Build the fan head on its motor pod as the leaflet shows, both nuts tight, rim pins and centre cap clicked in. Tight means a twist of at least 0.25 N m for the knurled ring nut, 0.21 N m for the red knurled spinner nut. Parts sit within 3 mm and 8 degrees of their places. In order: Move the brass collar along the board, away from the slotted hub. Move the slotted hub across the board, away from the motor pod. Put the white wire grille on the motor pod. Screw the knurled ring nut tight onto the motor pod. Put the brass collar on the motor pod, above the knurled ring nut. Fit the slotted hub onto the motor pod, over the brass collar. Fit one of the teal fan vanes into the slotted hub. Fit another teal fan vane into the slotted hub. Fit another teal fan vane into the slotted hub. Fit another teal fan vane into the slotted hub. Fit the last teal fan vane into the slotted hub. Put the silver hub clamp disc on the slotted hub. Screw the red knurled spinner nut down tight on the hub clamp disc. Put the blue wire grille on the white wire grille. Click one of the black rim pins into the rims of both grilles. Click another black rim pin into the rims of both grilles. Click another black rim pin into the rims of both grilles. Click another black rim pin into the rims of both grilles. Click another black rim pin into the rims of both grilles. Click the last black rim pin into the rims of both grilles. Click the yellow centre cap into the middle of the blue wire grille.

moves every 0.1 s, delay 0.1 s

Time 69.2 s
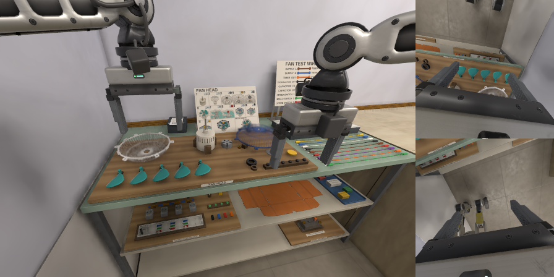C529 R551553319500600500599500512110e603489270 L470538331500600500401500488110e419495280 E493529

hold
R500497500 L500497500
R500490500e500491500 L500490500e500491500
R500482500e500482500 L500482500e500482500
R500478500e500478500 L500478500e500478500
R500480500e500479500 L500480500e500479500
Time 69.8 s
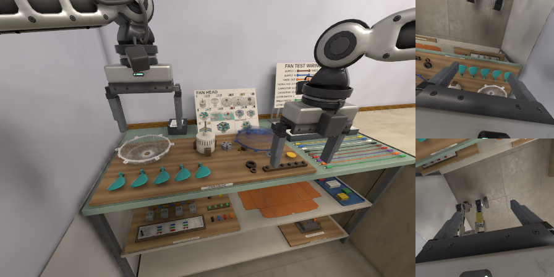C529 R551552319500600500599500512110e603490270 L469537331500600500401500488110e419496280 E493529

R500486500e500483501 L500485500e499483500
R500494500
hold
hold
hold
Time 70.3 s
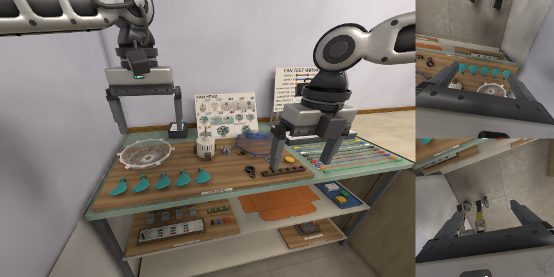C529 R551553319500600500599500512110e603489270 L469538331500600500401500487110e419495280 E493529

hold
B500500499
B500500494
B501500484
B502500473
R501500500 L501500500 B502500462
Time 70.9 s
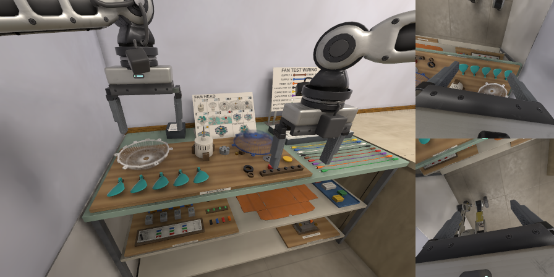C529 R551553319500600500599500512110e603489270 L469538331500600500401500488110e419495280 E493529

L501500501 B502500453
R501500499 L502500500 B503500444
B504500437
B504500431
R501500500 B504499426
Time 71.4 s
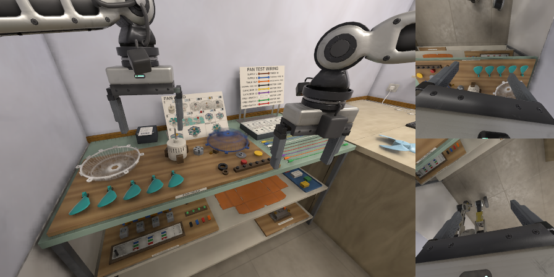C529 R551553319500600500599500512110e603489270 L470538331500600500401500488110e419495280 E493529

B504499422
B504500420
B504500419
B504500420
B504500423
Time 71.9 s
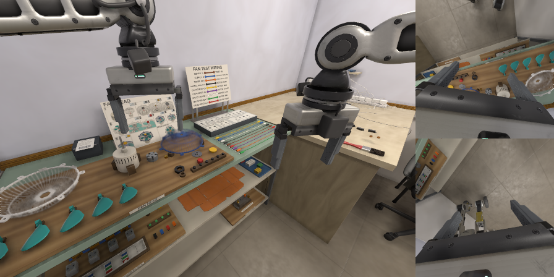C529 R551553319500600500599500512110e604489270 L470538331500600500401500488110e420495280 E493529

B504500427
B504499433
B503499440
B503500448
R499500500 B502500456
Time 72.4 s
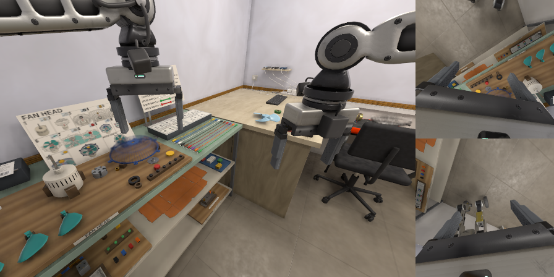C529 R551553319500600500599500512110e604489270 L470538331500600500401500488110e419495280 E493529

B502500466
R499500500 L499500500 B501500477
B501500488
R498500500 L498500500 B502500496
B509500500
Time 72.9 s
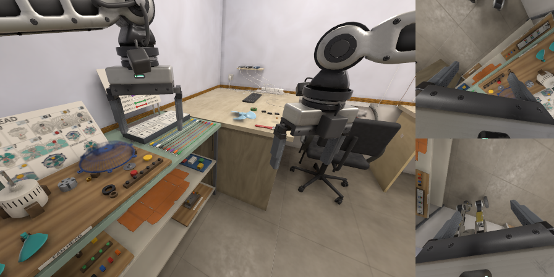C529 R551553319500600500599500512110e603489270 L470538331500600500401500488110e419495280 E493529

R500500501 B519500500
B530500500
L500501502 B539500500
B548500500
B555500499
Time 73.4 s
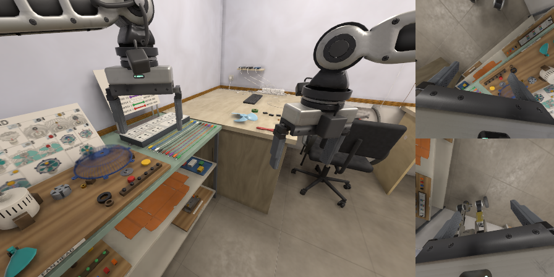C529 R551553319500600500599500512110e603489270 L469538331500600500401500488110e419495281 E493529

B560500499
B564500499
B567500500
B569500500
B569500500
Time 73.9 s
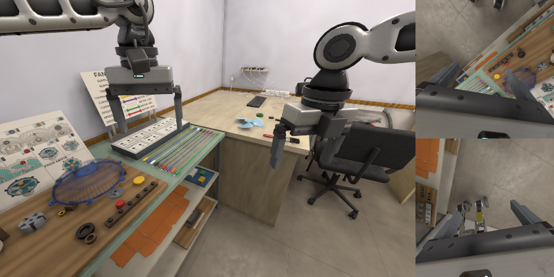C529 R551553319500600500599500512110e603489270 L469538331500600500401500488110e419495280 E493529

B566500499
B562500499
B557500500
B552500500
B544500500
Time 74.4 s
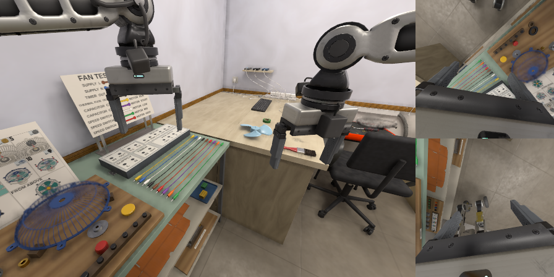C529 R551553319500600500599500512110e603489270 L469538331500600500401500488110e419495280 E493529

B535500500
B526500500
B516500500
hold
B500500507
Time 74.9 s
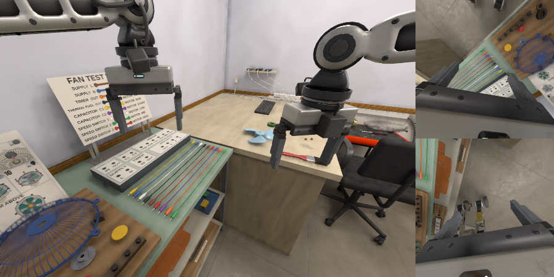C529 R551553319500600500599500512110e603489270 L469538331500600500401500488110e419495280 E493529

B500500518
B502500530
B503500541
R499500501 L499500500 B503500552
B504500561
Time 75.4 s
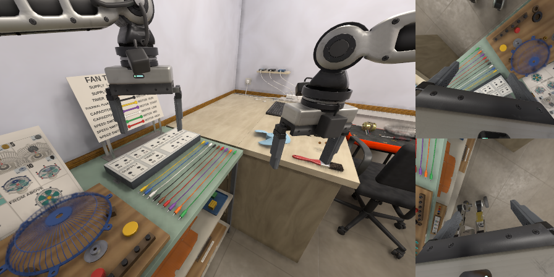C529 R551553319500600500599500512110e603489270 L469538331500600500401500488110e419495280 E493529

R498500500 L498500499 B504500567
B504500572
B504500576
B504501579
B504501578
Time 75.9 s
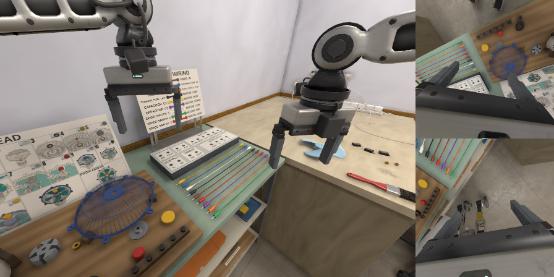C529 R551553319500600500599500512110e603489271 L469538330500600500401500487110e419495280 E493529

B504500576
B504500571
B504500566
B503500558
B502500549
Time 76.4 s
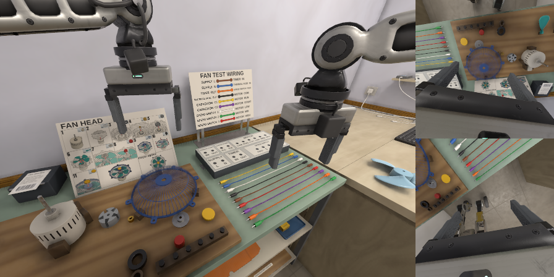C529 R551553319500600500599500512110e603489271 L469538330500600500401500488110e419495280 E493529

R501500499 L501499500 B502500538
B502500527
R501500500 L502500501 B501500515
R502500500
hold
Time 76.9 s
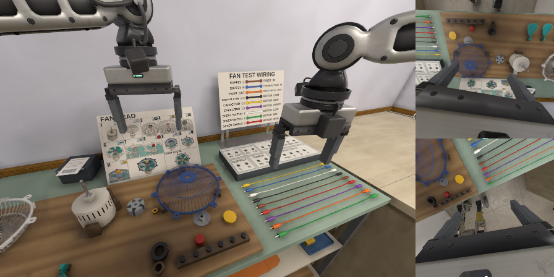C529 R551553319500600500599500512110e603489270 L469538331500600500401500488110e419495280 E493529

hold
hold
R499500500
hold
hold
E501501
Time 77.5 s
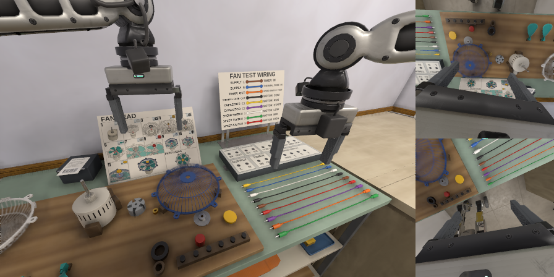C529 R551553319500600500599500512110e603489270 L469538331500600500401500488110e419495280 E493529

E516507
E544520
E579536
E606549
E617554
E609550
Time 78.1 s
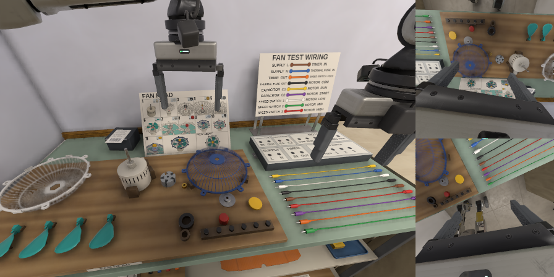C536 R573550303500600500599500486110e611486242 L498535336500600500401500514110e436492301 E508536

E583538
hold
hold
hold
hold
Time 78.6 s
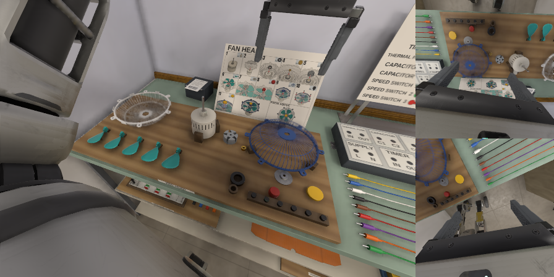C547 R597547270500600500585500447110e606483199 L541531330500600500415500553110e470488323 E532547

hold
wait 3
R502500501501500499500
R506501502502499498500
R510502503504497497500
R515503504506496495500e500501491
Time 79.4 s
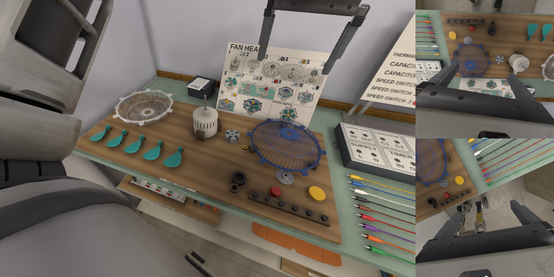C547 R598547269501600501585500447110e606483198 L542531330500600500416500554110e471488323 E532547

R519504505508495493500e498500489
R523503507510493491500e499501487
R526503508511491490500e500503485
R528502509512489488500e500504483
R528500509513486486500e499505481
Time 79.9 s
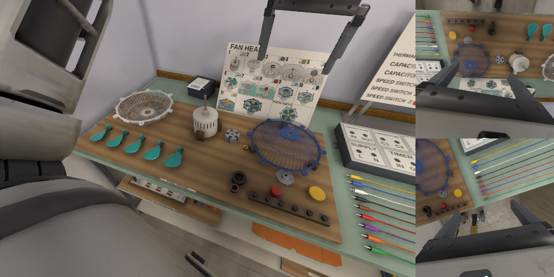C547 R609549273514597518590495457110e606484192 L542531330500600500416500554110e471488323 E532547

R528498510513484484500e500507479
R526497510514481482500e499508479
R522496511514479481500e500510478
R516494512514476479500e500512478
R508492513514473477500e500514478
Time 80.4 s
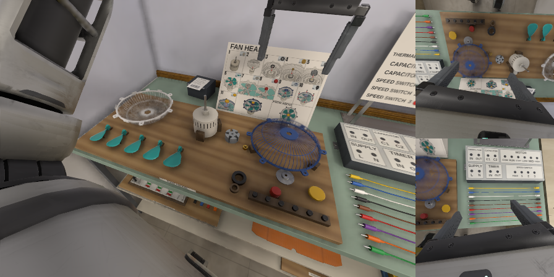C547 R623548278530582548595474483110e606488181 L542531330500600500416500554110e471488323 E532547

R499488514514471476500e500516478
R489484515515469475500e500517479
R478480515517468474500e499517481
R468474514518467473500e499516482
R459468510519466472500e498515483
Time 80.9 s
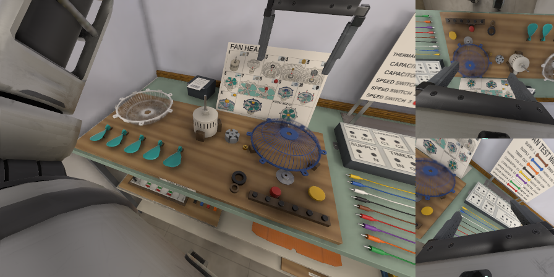C547 R621540286524550583573434519110e606496170 L542531330500600500416500554110e471488323 E532547

R452465504520465471500e497514484
R446465496520465471500e496513485
R442469488518465471500e495511486
R441477479516465470500e495511487
R443488471513465469500e494509487
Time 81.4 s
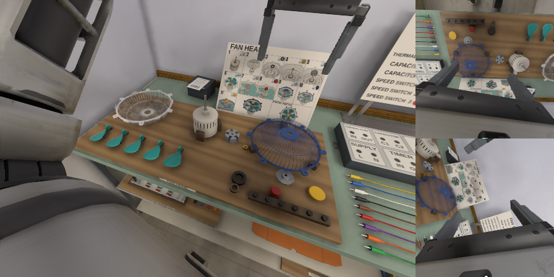C547 R594523286481515597512402518110e604503161 L542531330500600500416500554110e471488323 E532547

R449500465509465468500e495508489
R457513460505467468500e495509489
R467524457502469468500e495510489
R478532455498472468500e495511490
R490537455495475468500e495511491
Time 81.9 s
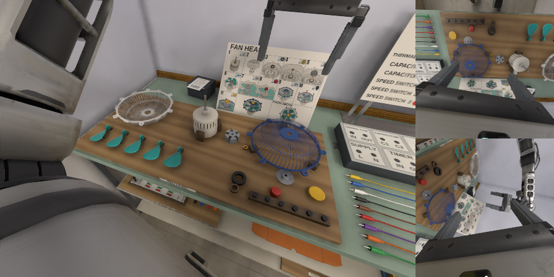C547 R569525267437528573452413491110e601508155 L542531330500600500416500554110e471488323 E532547

R502539457492477469500e498510494
R512539459490480469500e499511494
R521537461489484470500e498511494
R527533463488487472500e498509495
R531527465487490474500e499510495
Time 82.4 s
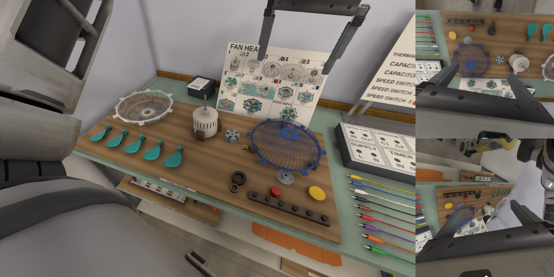C547 R571546244443572540418449474110e598513150 L542531330500600500416500554110e471488323 E532547

R533521468487493476500e500510497
R533516471488495478500e500510498
R532511474489497480500e500509498
R530507477490498482500e500507499
R526504480491500484500e500505500
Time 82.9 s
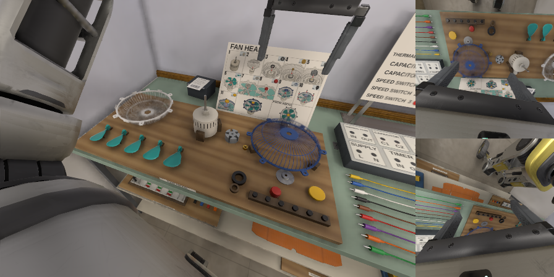C547 R587556227476596515407481470110e597518148 L542531330500600500416500554110e471488323 E532547

R522502482492501487500e500506499
R518500486493501490500e501504499
R514499489495501492500e500502500
R509499493496501495500e501502499
R505500496498500497500e501503500
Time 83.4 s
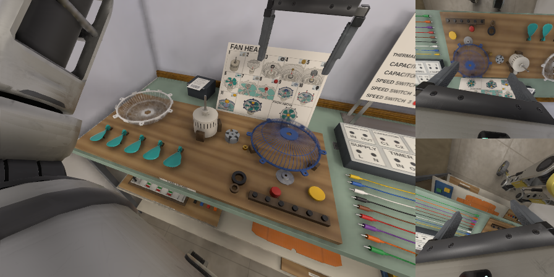C547 R599557218498600502404498471110e597521148 L542531330500600500416500554110e471488323 E532547

Re500501499
R500500500
hold
hold
L500494501500497500500
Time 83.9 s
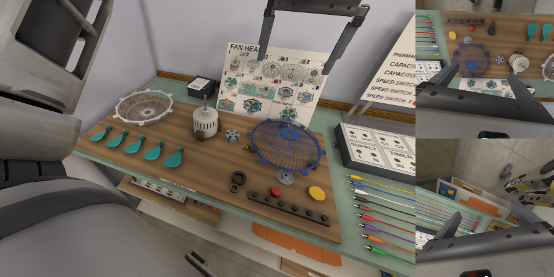C547 R600557217500600500404500471110e597521148 L542531330500600500416500554110e471488323 E532547

L499492502500493500500
L498511504500483500500
L497535507500472500500
L497547510500467500500
L497548510500466500460e495511508
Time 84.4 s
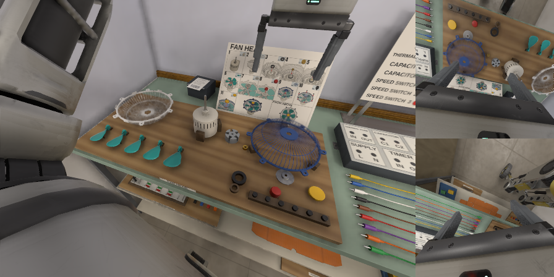C547 R600557217500600500404500471110e597521148 L541539332500600500403500525110e470489324 E532547

L496548508500465500460e497510506
L496548508500465500460e498512507
L497548509500465500466e500513507
L497548510500465499500e502512506
L497548509500465499500
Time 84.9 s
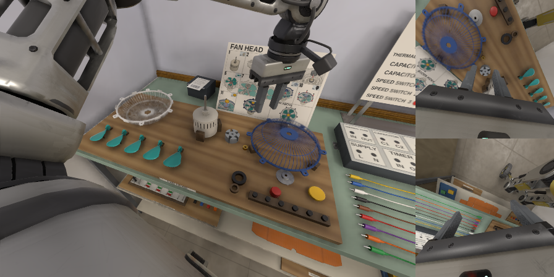C547 R600557217500600500404500471110e597521148 L539565337500600500408500462036e469496328 E532547

L496548509500465500500
L496548509500466500500
L497548509501466500500e506523507
L497548509501465500500e505530509
L497547509500466500500e502533509
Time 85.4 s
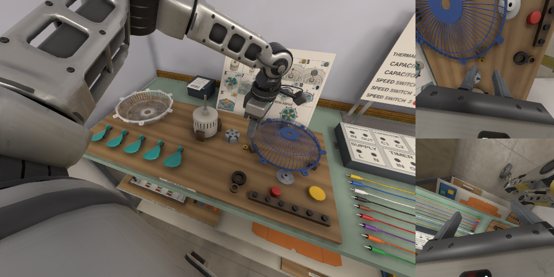C547 R600557217500600500404500471110e597521148 L537591342500600500449500414036e472505332 E532547

L497540508500471499500e501526506
L497531506500477499500e502518503
L499517503500487500500
hold
hold
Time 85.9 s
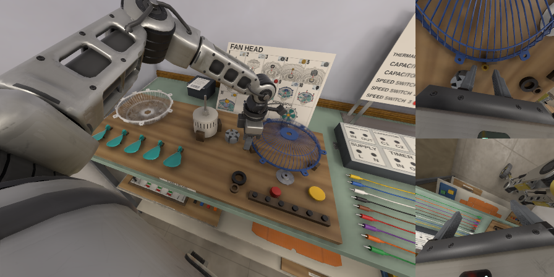C547 R600557217500600500404500471110e597521148 L536608345500600499488499401036e474518334 E532547

hold
hold
L499506500501500500500
L499513499e499509501
L499515498e500514502
L500512500e498514502
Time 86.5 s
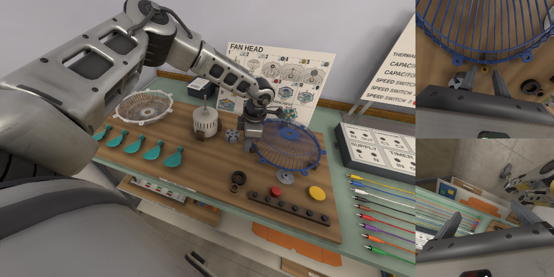C547 R600557217500600500404500471110e597521148 L536611345500600500488500401036e474519335 E532547

L500507501
hold
hold
L500500500500500500464
hold
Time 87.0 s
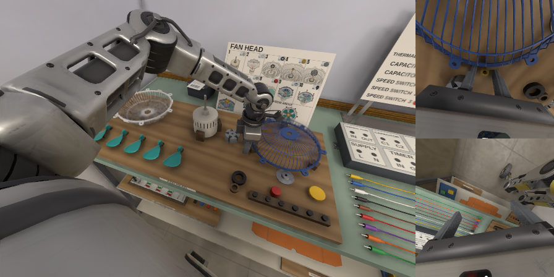C547 R600557217500600500404500471110e597521148 L536613345500600500488500401033e473523335 E532547

hold
hold
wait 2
L499493497
L497486493500501500500
L491487481
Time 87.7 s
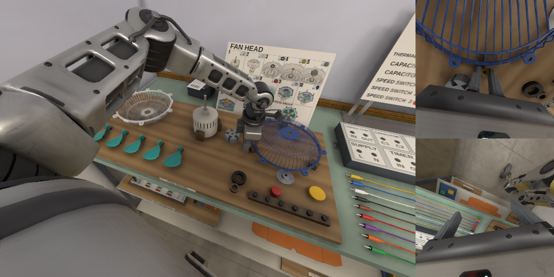C547 R600557217500600500404500471110e597521148 L536611344500600500488500401017e473522335 E532547

L486494469500502500500
L486502469
L490508477499501500500
L495511488
L498511496
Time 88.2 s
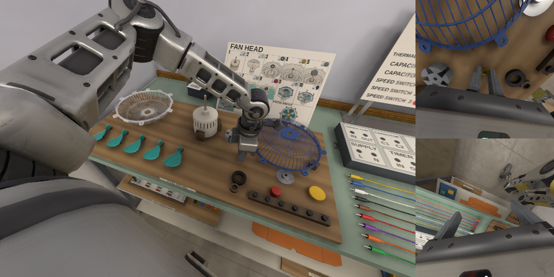C547 R600557217500600500404500471110e597521148 L530611331500600500485500401017e468518336 E532547

L500507499
hold
hold
L500500500500501500510
L500500500500501500507
